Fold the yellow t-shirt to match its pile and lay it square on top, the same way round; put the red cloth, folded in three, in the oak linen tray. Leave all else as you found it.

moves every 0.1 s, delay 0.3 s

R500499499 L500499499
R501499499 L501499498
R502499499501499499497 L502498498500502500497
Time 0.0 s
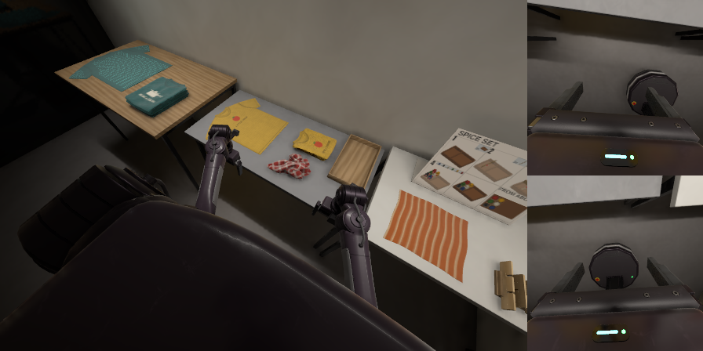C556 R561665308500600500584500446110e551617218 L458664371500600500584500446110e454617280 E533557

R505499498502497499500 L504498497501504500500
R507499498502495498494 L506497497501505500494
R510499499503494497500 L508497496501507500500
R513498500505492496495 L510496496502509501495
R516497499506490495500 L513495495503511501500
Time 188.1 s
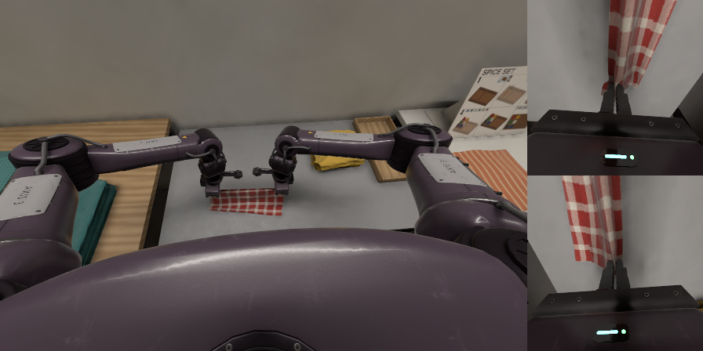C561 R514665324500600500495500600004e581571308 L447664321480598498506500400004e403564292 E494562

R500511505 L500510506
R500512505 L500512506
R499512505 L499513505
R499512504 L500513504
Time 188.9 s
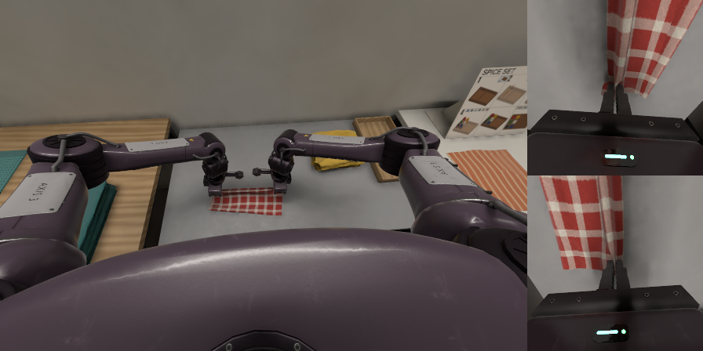C561 R513673328501600500495500600004e578574308 L447673325479598498506499400004e407565294 E494562

R500505501 L500505501
hold
hold
hold
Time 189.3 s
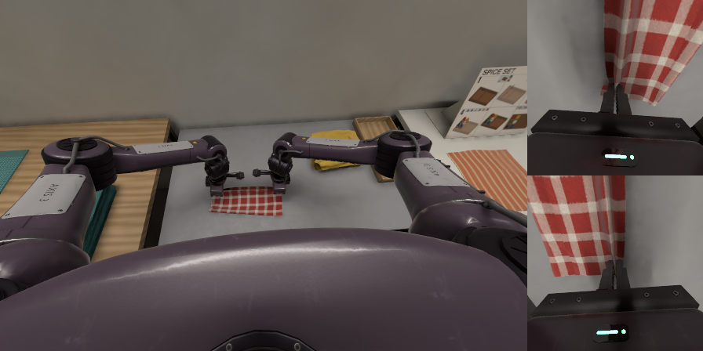C561 R513678330501600500495500600004e576576308 L447677327479598498506500400004e409568294 E494562

L500500499500501501500
hold
L500499499
hold
R500500499500500500512
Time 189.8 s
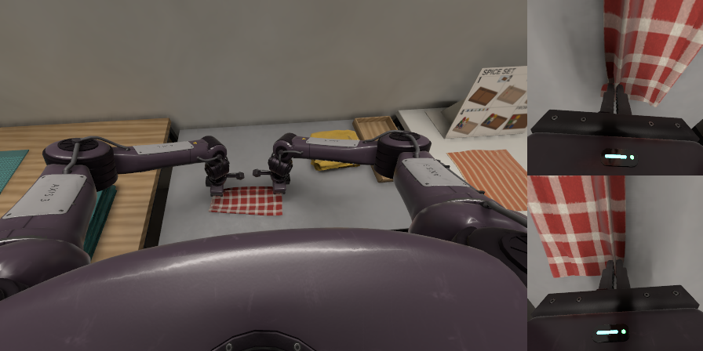C561 R513678330501600500495500600004e576576308 L447678327479598499505500400004e410568294 E494562

hold
hold
hold
R500499499500500500510
hold
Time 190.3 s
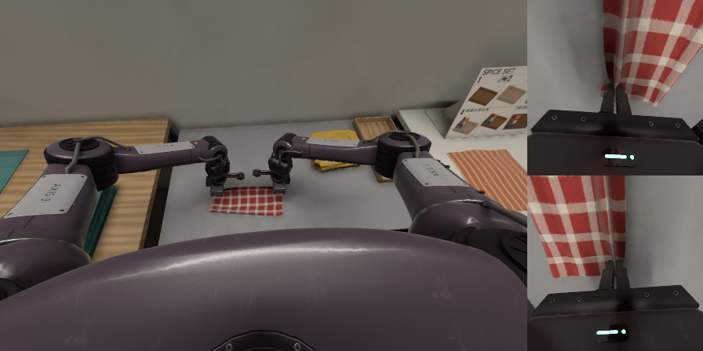C561 R513678330500600500495500600006e576576308 L447678327479598499505500400004e410568295 E494562

R500500499500500500510
hold
R500499499500500500508
R500499499
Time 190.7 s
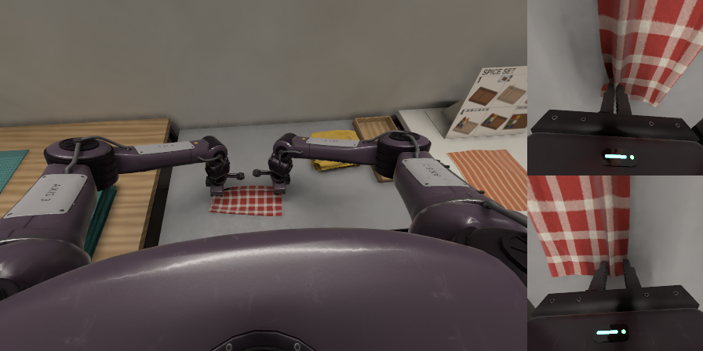C561 R513678330501600500495500600026e575576308 L446678327479598499505500400004e410568294 E494562

hold
R500500499
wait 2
R500497499
R500494500500500500504
R501492501
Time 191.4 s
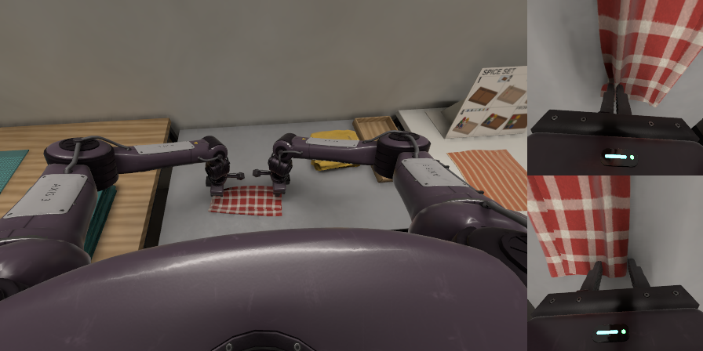C561 R513678330501600499495501600044e575577308 L446678327479598499505500400004e410568294 E494562

R501491500500500500506
R500492500
R500494500
hold
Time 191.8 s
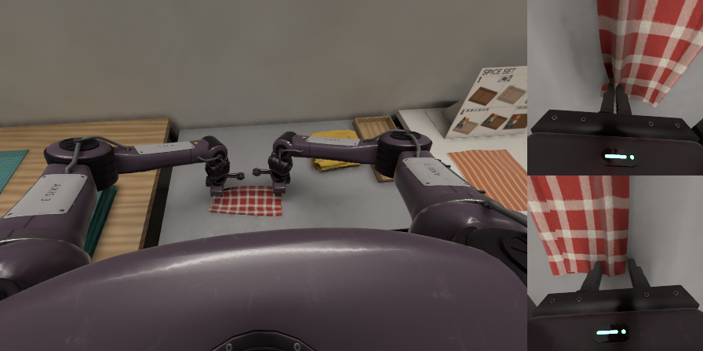C561 R513676330501600499495501600046e576576308 L447678327479598499505500400004e410568294 E494562

hold
hold
R498499498500501500500
R495499498500502500500
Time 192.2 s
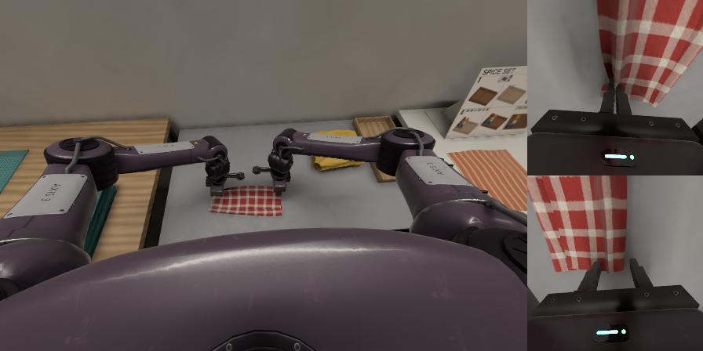C561 R513674331501600499495501600050e576575308 L447678327479598499505500400004e410568294 E494562

R493500498499503501500
R492502498498504501500
R494503498499504500500
R496504498499503500500
R498506499
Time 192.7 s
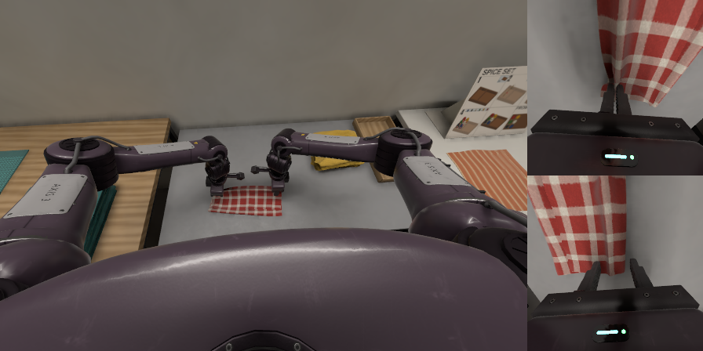C561 R511674330500600499497501600050e575575309 L447678327479598499505500400004e410568295 E494562

R499507499500501500500
hold
hold
hold
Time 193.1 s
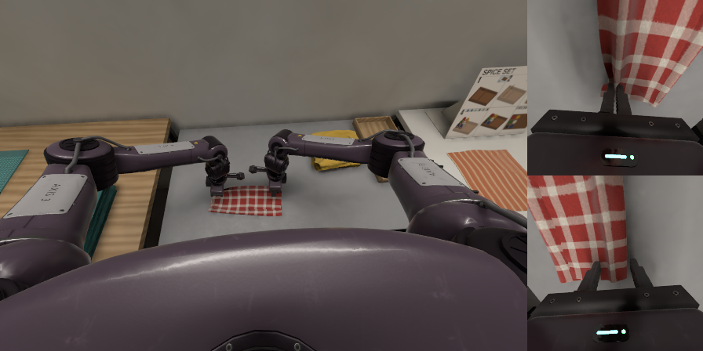C561 R509676330500600497502503600050e572577308 L447678327479598499505500400004e410568294 E494562

R501500499
R500501499
R500501499
R500501499
hold
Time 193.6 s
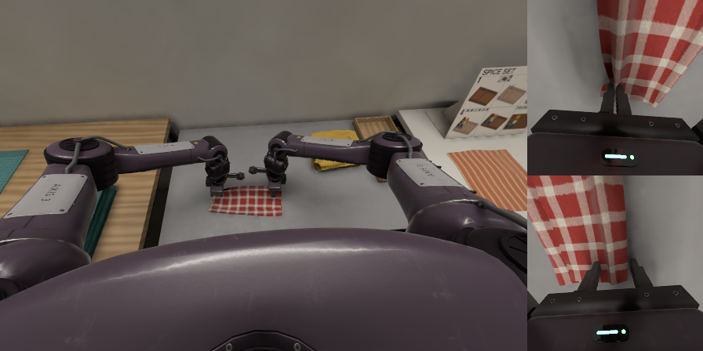C561 R509677330500600497502503600050e572578308 L447678327479598499505500400004e410568294 E494562

R501501499
hold
R500501499
R500500498500500500494
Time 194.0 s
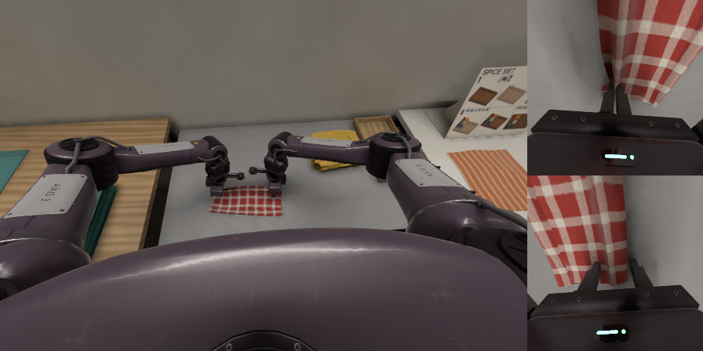C561 R509678330500600497503503600050e572578308 L447678327479598499505500400004e410568294 E494562

R500500496
R500499496500500500487
R500499496
R500500496500500500490
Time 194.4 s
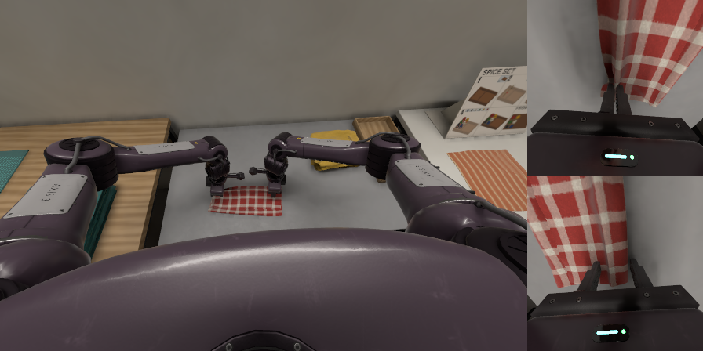C561 R509679330500600497502503600050e572578308 L447678327479598499505500400004e410568294 E494562

R501501496500500500493
R501502496500500500490
R500503495
R500503495500500500493
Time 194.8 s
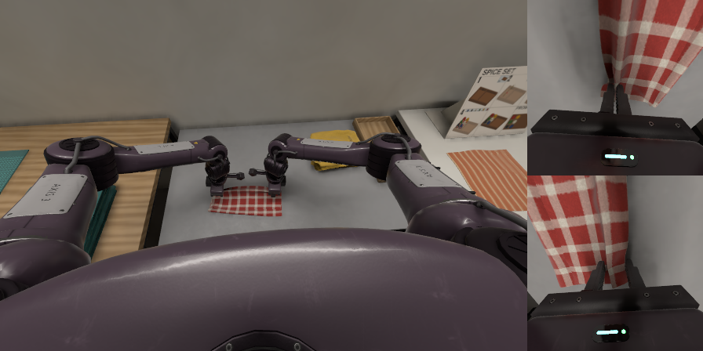C561 R509679328500600496502504600035e572578308 L447678327479598499505500400004e410568295 E494562

R501502495
R501502495500500500493
R501502494
R501502494500500500494
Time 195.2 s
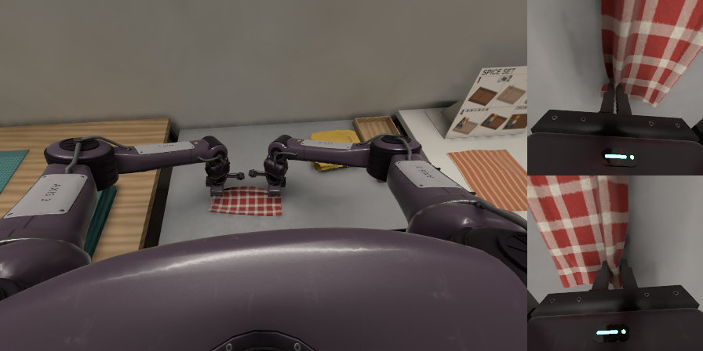C561 R508679327500600497502503600018e572579308 L446678327479598499505500400004e410568295 E494562

R501502493500500500494
R500503494500500500495
R500502496500500500495
R501502497500500500495
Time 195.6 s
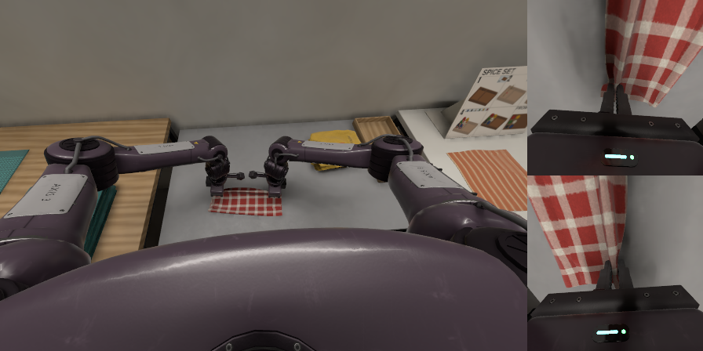C561 R509679326499600497502503600010e573579307 L447678327479598499505500400004e410568295 E494562

hold
hold
R501499497501500499500 L500499499
R502496496502500499500 L499498498
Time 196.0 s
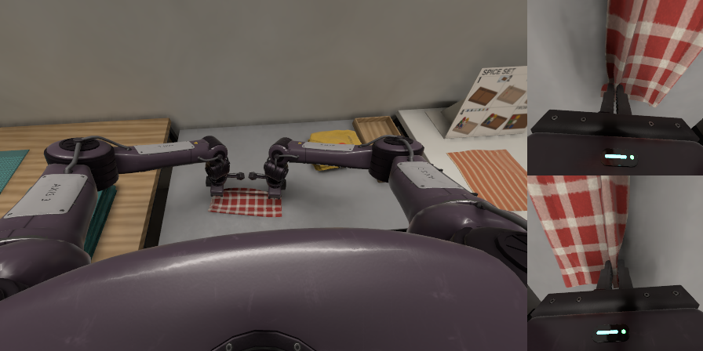C561 R509679325499600497503503600009e574579307 L447678327479598499505500400004e410568295 E494562

R502493496 L499494496
R501490495 L500489495500501500500
R500484494 L499484494501502500500
R500480494 L499480493501502500500
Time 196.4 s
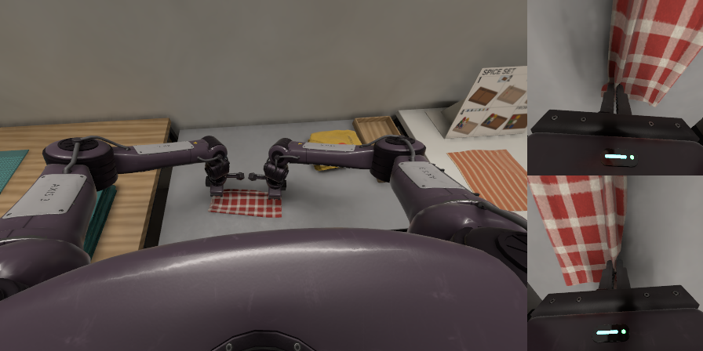C561 R509678324500600499503501600004e574579307 L446677326479598499505500400004e410568294 E494562

R499477495501500499490 L499477494500503500500
R498475495500501499500e499486508 L498475497500503500500e494481502
R496473495500502500500e497477512 L496473498500504500500e495472506
R495473495500502500500e495474514 L495473500500505500500e496469505
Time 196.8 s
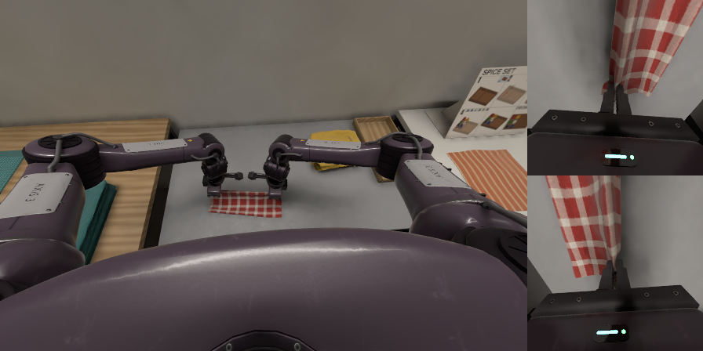C561 R509670322500600500503500600004e577577307 L446670324479598500502501400004e406565293 E494562

R493473494499503500500e493475512 L493474500499505500500e494474502
R492474493499504500500e492478510 L492474501499505500500e494477500
R491477493500504500500e490479509 L492477502500505500500e494477500
R491480494500504499500e488480509 L491480503500505500500e495481498
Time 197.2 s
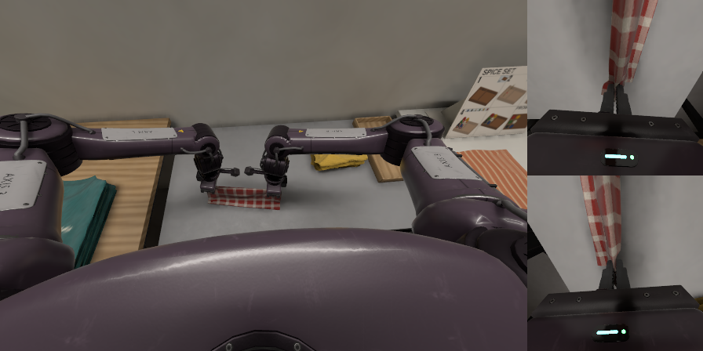C561 R507659320500600500505500600004e576568311 L444658324479598502495501400004e402554295 E494562

R489481495500505500500e487481508 L490481504500505500500
R487482494500505500500e487482507 L489482505500505500500
R485482495500506500500e483480507 L487482508500506501500
R484483495500506500500e482480506 L486482509500506501500
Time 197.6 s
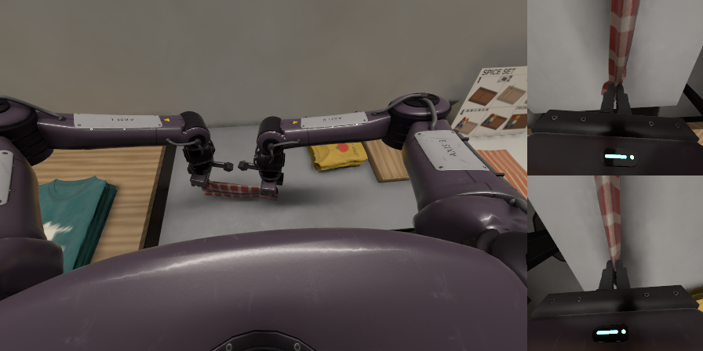C561 R503649318501600500512500599004e572559316 L440648325480598503488501401004e399544294 E494562

R482483495500507500500e479482505 L485483511500507500500
R480484496500508500500e478481504 L484484512500508500500
R478485497500508500500e474477504 L483484514500508500500
R476485497500509500500e472474502 L482485516501509500500
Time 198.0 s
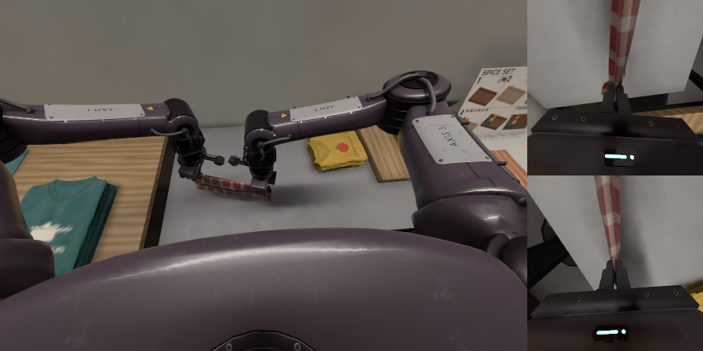C561 R496642316500600500521500598004e565550319 L434641329480598505479500402004e395539290 E494562

R474486497500510500500e469476499 L481486516501510500500
R472486498500510500500e468478497 L481486518500510501500
R471489498500510500500e469489496 L480488518500510501500
R470489499500511501500e472490495 L480488520501511500500
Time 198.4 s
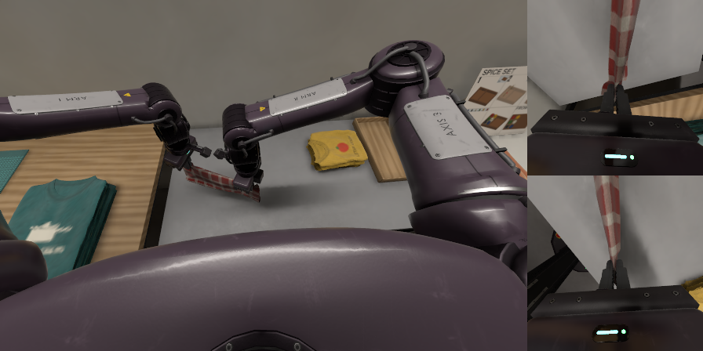C561 R485635314501600500534500594004e554540320 L426634336481598508466501406004e391535286 E494562

R471491499500511501500e471489493 L481491518500510500500
R473493499500509500500e473495493 L483493517500509501500
R478495499500508500500e477502494 L487495514501508501500
R483497499500507500500 L490495511501507500500e499504500
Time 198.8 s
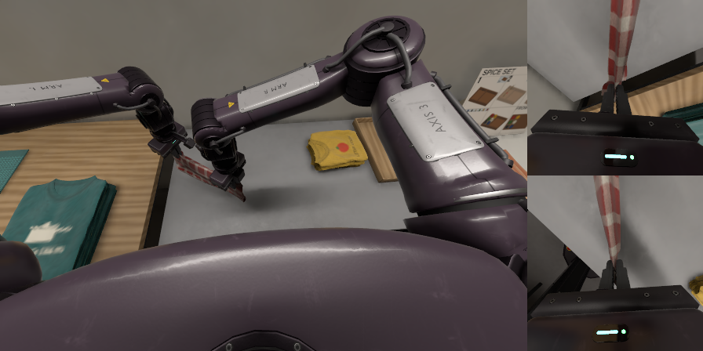C561 R471630314500600500549500587004e541532318 L417629345483598511451501413004e389531283 E494562

R488498499500504501500 L493496507500505500500
R493498499500502501500 L496498503
hold
R501499499500501500500
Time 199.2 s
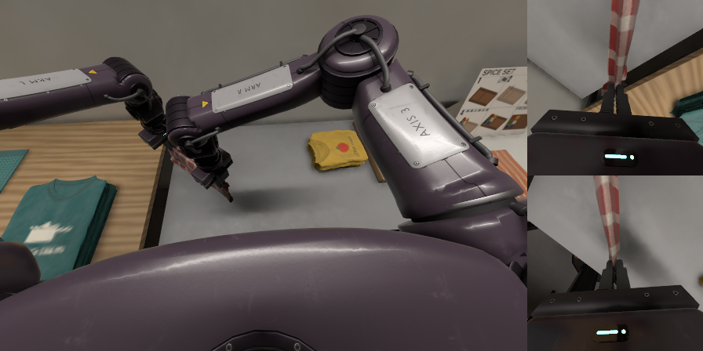C561 R462628314501600499559500581004e531531315 L411627351484598513441501419004e388531283 E494562

hold
hold
hold
hold
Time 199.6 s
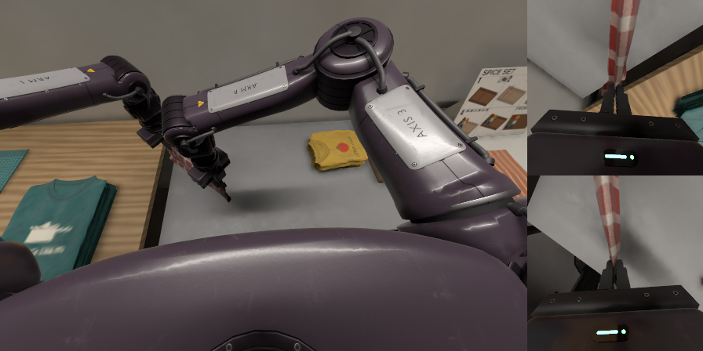C561 R460628314500600499560501580004e529532315 L410627351484598513440500420004e388531283 E494562

hold
R502499498
hold
hold
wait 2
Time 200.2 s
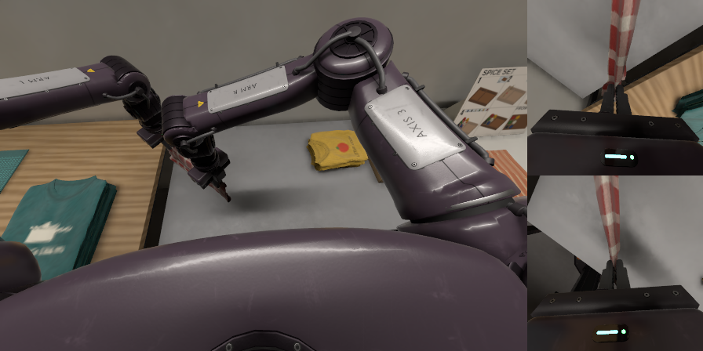C561 R460628314500600499560501580004e529532315 L410627351484598513441500420004e388531283 E494562

hold
B500500495
B500500486
B500500474
B500500464
B500500454
B500500446
